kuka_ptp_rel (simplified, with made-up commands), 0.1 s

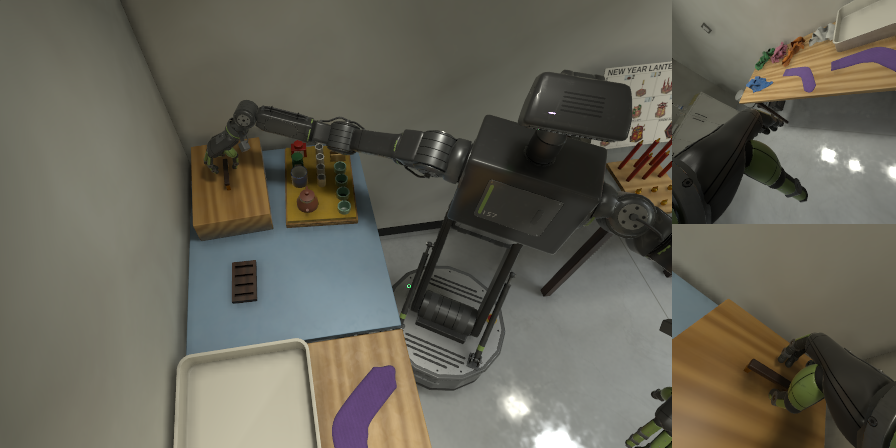R joints -31 57 81 52 52 -67 -20, 107 -856 157, 1 0 -100, 58 -81 0, 43, tips 15 18 124, 24 76 125, 7 76 125, -10 40 66, -21 39 59. L joints 47 69 -16 117 78 -91 17, 434 336 345, -1 1 -100, -96 29 1, 96, tips 15 12 123, 21 -106 124, 4 -106 125, -13 -107 122, -28 -104 102. Torso joints 462. Base. Camera 800 -146 1236, -50 -22 -84, -41 91 0

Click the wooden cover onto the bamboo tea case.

R: PTP_REL {A1 0.60, A2 0.03, A3 -0.60, A4 -1.31, A5 0.17, A6 0.95, A7 -0.88}
R: GRIP(37.6)
R: SET_thumb({thumb_x 0.4, thumb_y 4.6, thumb_z -0.2})
R: SET_index({index_x 0.0, index_y -4.9, index_z 0.0})
R: SET_middle({middle_x 0.0, middle_y -5.0, middle_z 0.0})
